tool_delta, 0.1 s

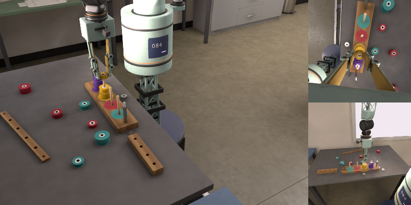R -232 618 1171, 0 100 0, -88 0 -48, 39. Base. Camera 1574, -1 56 83, 100 1 0

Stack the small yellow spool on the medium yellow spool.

R500501500500500500461 B500500500
